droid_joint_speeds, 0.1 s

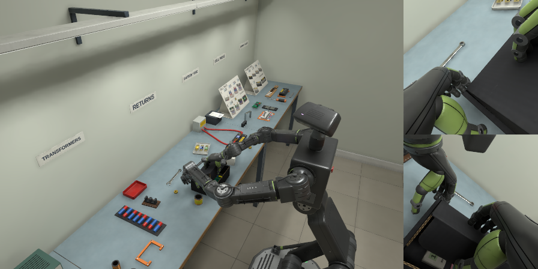R joints 72 15 -80 94 28 -83 75, 562 13 132, 16 0 -99, 99 2 16, 63, tips 15 6 125, 21 84 125, 4 84 125, -13 84 122, -27 86 109. L joints 72 24 -76 54 88 -56 4, 631 108 67, -25 -20 -95, -89 44 14, 65, tips 15 -7 124, 22 -87 125, 4 -87 125, -12 -87 122, -28 -89 109. Torso joints 442. Base. Camera -52 1200 1185, 43 -74 -52, -87 -49 -1

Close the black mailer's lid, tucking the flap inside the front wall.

[-0.06, 0.02, -0.03, 0.12, -0.07, -0.06, 0.08, 0.49, 0.009, 0.028, 0.004, 0.003, -0.027, 0.003, 0.000, -0.010, 0.001, 0.000, -0.040, 0.000, 0.000, -0.040, 0.000, 0.00, 0.00, 0.00, 0.00, 0.00, 0.00, 0.00, 0.33, 0.000, 0.000, 0.000, 0.000, 0.000, 0.000, 0.000, 0.000, 0.000, 0.000, 0.000, 0.000, 0.000, 0.000, 0.000, 0.000, 0.000, 0.000, 0.00]
